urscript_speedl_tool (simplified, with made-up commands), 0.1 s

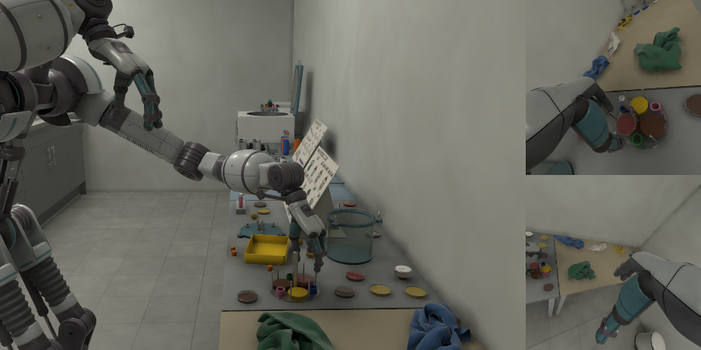R -277 119 993, -1 100 1, 76 1 -65, 119, tips 21 -14 152, 30 130 154, 6 130 155. L 131 544 1200, 1 100 0, -63 1 78, 39, tips 21 -17 153, 22 -98 155, 9 -54 93. Base. Camera 1417, 0 24 97, 100 -1 0

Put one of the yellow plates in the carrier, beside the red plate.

right: speedl(in_tool([0.000, 0.000, 0.000, 0.00, 0.00, 0.00]), a=5)
right: rq_move(0)
right: set_thumb([0.000, 0.000, 0.000])
right: set_index([0.000, 0.000, 0.000])
right: set_middle([0.000, 0.000, 0.000])
left: speedl(in_tool([-0.108, 0.188, -0.050, -0.03, 0.02, -0.29]), a=5)
left: rq_move(170)
left: set_thumb([0.000, 0.000, 0.000])
left: set_index([0.000, 0.000, 0.000])
left: set_middle([0.000, 0.000, 0.000])
set_base([0.000, 0.000, 0.00])
